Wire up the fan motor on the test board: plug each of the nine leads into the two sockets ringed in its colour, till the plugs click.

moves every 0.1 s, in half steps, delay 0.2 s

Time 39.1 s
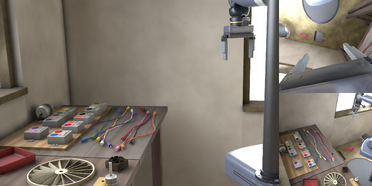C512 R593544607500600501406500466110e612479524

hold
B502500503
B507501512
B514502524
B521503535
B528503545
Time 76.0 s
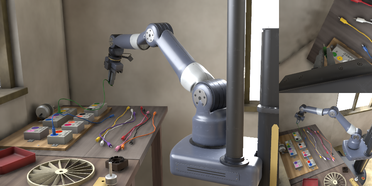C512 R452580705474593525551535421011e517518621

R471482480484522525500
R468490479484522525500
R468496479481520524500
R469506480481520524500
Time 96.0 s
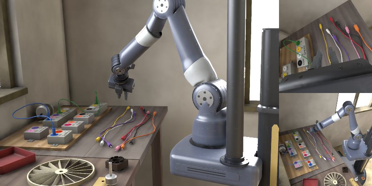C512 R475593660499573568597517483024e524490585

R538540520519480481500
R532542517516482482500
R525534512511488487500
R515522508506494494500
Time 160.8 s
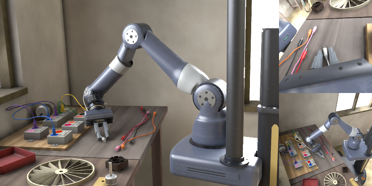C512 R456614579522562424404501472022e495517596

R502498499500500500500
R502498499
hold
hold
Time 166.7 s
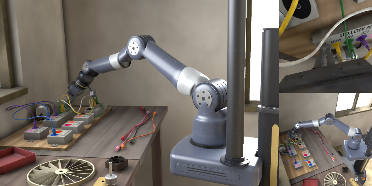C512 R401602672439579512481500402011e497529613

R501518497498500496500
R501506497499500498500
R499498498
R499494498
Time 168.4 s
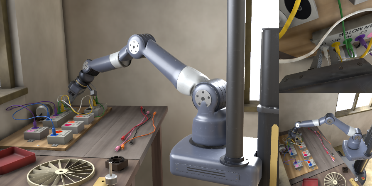C512 R402601672440579511481500402025e498528613

R542448493516484482500
R543450495518480479500
R545452498517476477500
R551460502519476476500
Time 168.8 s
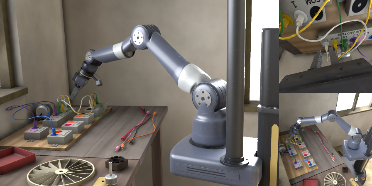C512 R410590670447584513492510401025e503519610

R556470506519476476500
R559480509519476476500
R561486512519476476500
R560492515519478476500
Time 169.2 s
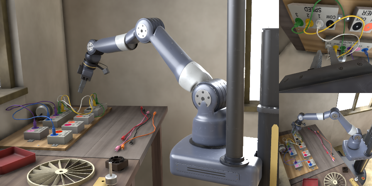C512 R421583671460590517513524404025e507512607

R561496517519478476500
R560498515520476478500
R560500515520476478500
R560502515519476476500
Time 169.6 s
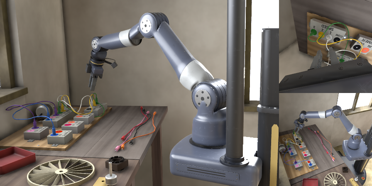C512 R435581675472593525535534412025e511507605

R561506517519476476500
R561506517519478476500
R560508515519478476500
R558508514520476478500
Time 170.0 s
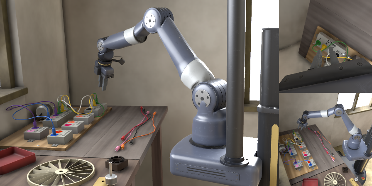C512 R448583679483592535556538426025e515503603

R559510516520476478500
R559512516519476476500
R559514516519478476500
R558514514522478477500
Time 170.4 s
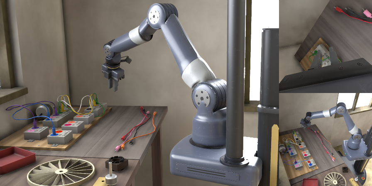C512 R460585682491588546574536444025e519499601

R558514514520476478500
R558516514519476476500
R558520514519476476500
R553522514520478478500
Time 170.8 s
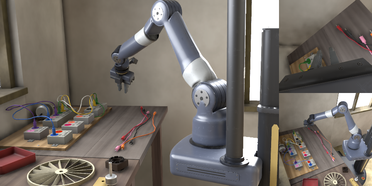C512 R473588686497581558589529464025e523496599

R553524514520478478500
R548528513519476476500
R544536510521476475500
R539538509518480479500
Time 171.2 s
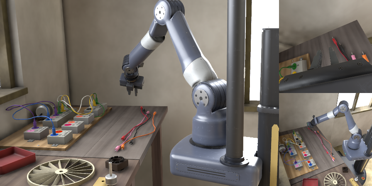C512 R485594689500572569597516484025e526496600

R533540510516482482500
R524532507511486487500
R515524503
R508512502502498499500
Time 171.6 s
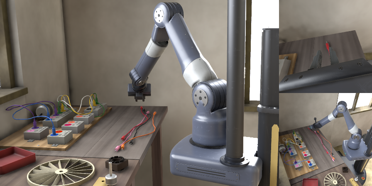C512 R492603691499563578600502500025e525498604

hold
R502500499
hold
hold
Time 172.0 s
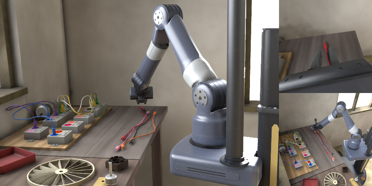C512 R494605692498562578600501502025e525500607

R499502507502500499497
R500506516
R500514530
R498518538
R499522535500502500500
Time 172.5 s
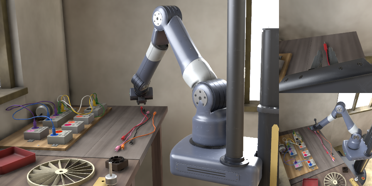C512 R494607694499562579600500502022e524501608

R502522529
R501518518
R499516507
R501510502
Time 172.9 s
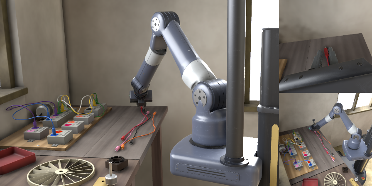C512 R493612702499562579600500501022e522508615

R503506501
hold
hold
hold
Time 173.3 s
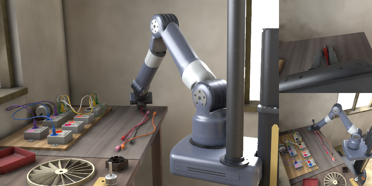C512 R493614702499562579600500501022e521509616

R501498497500500500479
hold
hold
hold
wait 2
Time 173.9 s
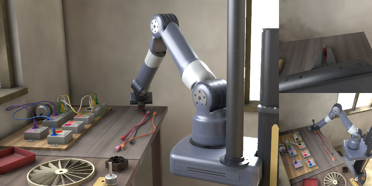C512 R493614702499562579600500501011e521509616

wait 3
R500500500
hold
hold
R499492498
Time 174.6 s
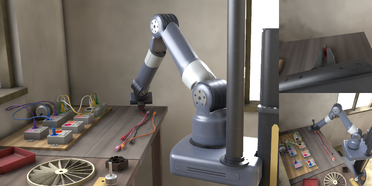C512 R493614702499562579600500501011e521509616

R499480498498502501500
R497460495495506507500
R494444489491510512500
R489430481486516517500
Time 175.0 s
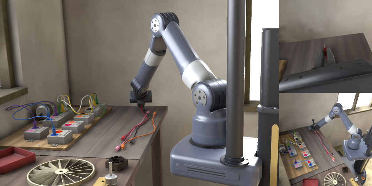C512 R493611702500562578600501500011e522508615

R484426475484522520500
R480428468482522521500
R475434461482522521500
R468444454480522522500
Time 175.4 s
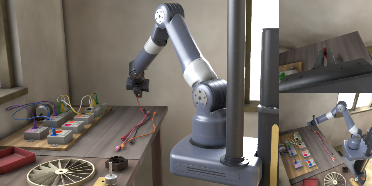C512 R490596698501570571598514486011e526499606

R461454446480522522500
R456462440480522522500
R455472438482522521500
R452476437481522524500
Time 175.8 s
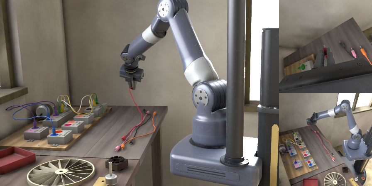C512 R482584687499580560591526467011e529493597

R451480435481522524500
R452484433482522521500
R451486431482522521500
R449488432481524524500
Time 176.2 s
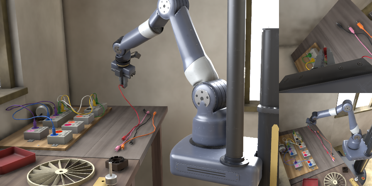C512 R470579671493588548577535446011e528490590

R449490432481524524500
R449492432480522522500
R449494432480520522500
R451496431481522524500
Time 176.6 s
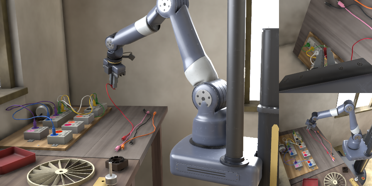C512 R460577657487591538561538431011e528489587

R451496431483522523500
R449496432482522521500
R450498434480522522500
R450498434481520524500
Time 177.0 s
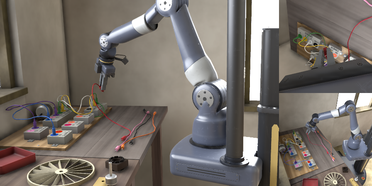C512 R449576642476593528542536417011e527488582

R449498432481522524500
R450502434482522521500
R449506432482520521500
R448508430481522524500
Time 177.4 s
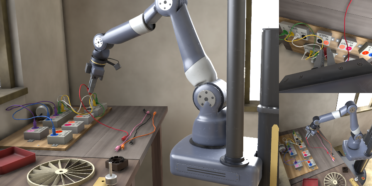C512 R436576625463591519519527406011e526488578

R450512434481522524500
R455524438483522523500
R458536443483522523500
R466550455482520521500
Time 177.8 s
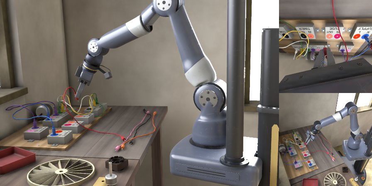C512 R426579612452587514501517401011e524488576

R475558466482518521500
R488556482488514516500
R494548489492510511500
R497530495
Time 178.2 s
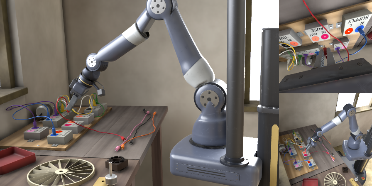C512 R419590603441580511484503401011e518491575

R501518497
R503506501498500501500
R503502501
hold
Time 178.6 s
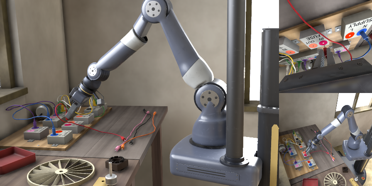C512 R418597602439578511481500402011e513493576

hold
R501500502
R501504502
R502508504
R502512504
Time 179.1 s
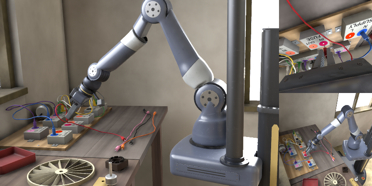C512 R418597602439578511481499402011e513493576

R501516502
R500520500
R502526499499500498500
R502530499500500496500
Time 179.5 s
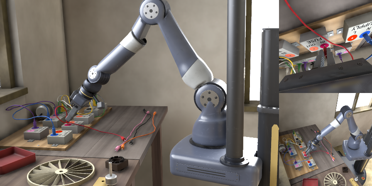C512 R418600603439578511481499402011e511495577

R502532499
R503528501499500494500
R503530501
R503528501
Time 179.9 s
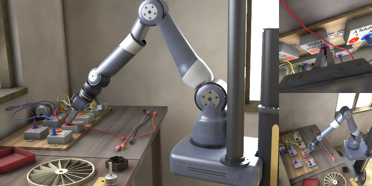C512 R418602603438578512481500402011e510496577

R502516499498500496500
R502504499
R502498499499500498500
R502494499
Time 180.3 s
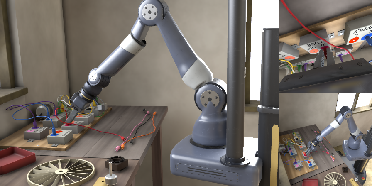C512 R418602603438578512481500402011e510496577

R502496499
R502498499
hold
hold
R502498499500500500513
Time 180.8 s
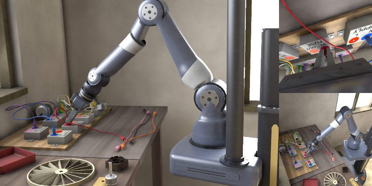C512 R418602603439578512481500402011e510495577

hold
hold
hold
R504496500
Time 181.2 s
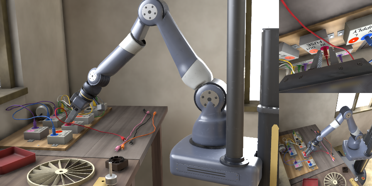C512 R418602603439578512481500402024e510495577

R511488499
R520478498497500499500
R528466496494504494500
R531458494489508488500
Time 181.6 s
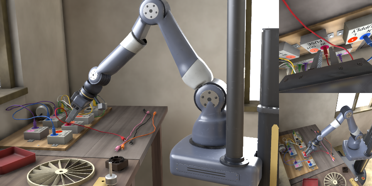C512 R419600602439578511481499402024e511495577

R532458492486510483500
R531462494481514478500
R529464495479516475500
R529468495479516475500
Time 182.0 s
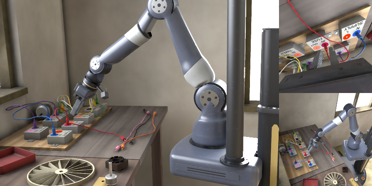C512 R426592601448585508474493404024e519490575

R533472494479516475500
R536478492477516474500
R540486490477516474500
R542494489479516475500
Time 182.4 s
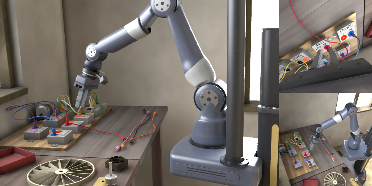C512 R432585600466594499460484410024e522489574

R542500489479516475500
R542506489479516475500
R540508490478516476500
R542510489477516474500
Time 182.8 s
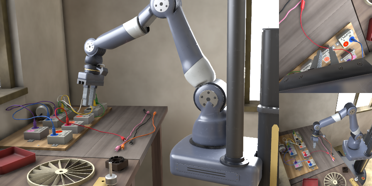C512 R441584597484598486446479418024e521489576

R541510491479516475500
R540512490479516475500
R537514489478516476500
R537516489478516476500
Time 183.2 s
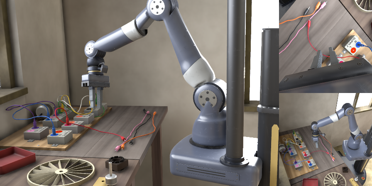C512 R450587595500596471432479429024e518491579

R538516491479516475500
R536518492479516475500
R534520491478514476500
R534522491478516476500
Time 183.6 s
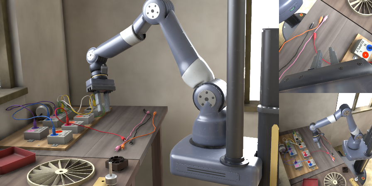C512 R459591593514587453419483443024e514496585

R532522492479516475500
R530526493479516475500
R527530495479516475500
R524530494481514478500
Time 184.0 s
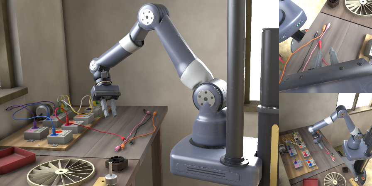C512 R466597591523575438411491456024e509501592

R524530494483512482500
R519526494488508486500
R514520497
R508510498497500499500
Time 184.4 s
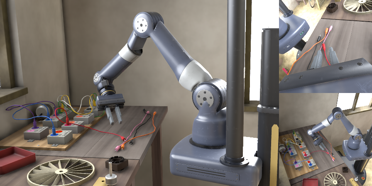C512 R470603590527563427407499464024e505507597

hold
R502500499500500500500
hold
hold
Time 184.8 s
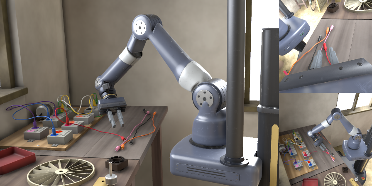C512 R471605589528561426406500465024e504509599

R505504493500500500494
R510510485
R513516474
R517522468501502502500
R515524469
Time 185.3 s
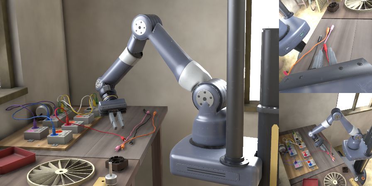C512 R472607587528561426406500465018e504509598

R513524474
R508520485
R505518493
R503512496
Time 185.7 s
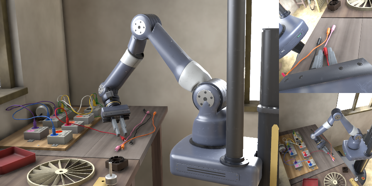C512 R475613581527562426406500466018e503509597

R502506499
hold
hold
hold
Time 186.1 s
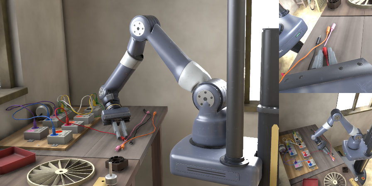C512 R475614580527562426406500466018e502510597

R502504499500500500482
R503504501
R503502501
hold
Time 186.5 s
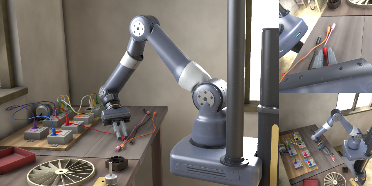C512 R476614580527561426406501466013e502510597

hold
hold
hold
R499494498
R499484498503500505500
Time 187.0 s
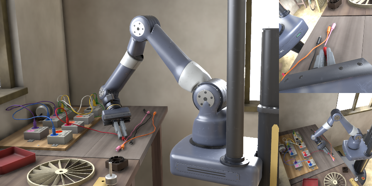C512 R476614581527561426406501466011e502510597

R499468498507496508500
R498452501511492512500
R496442500517488518500
R491436500521484523500
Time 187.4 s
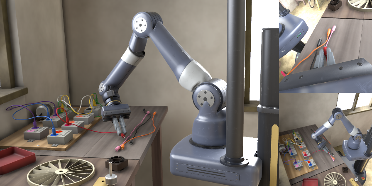C512 R475609580526565429407498464011e504507595

R488436500522482524500
R486438499521484525500
R481444499520484523500
R475446500521484523500
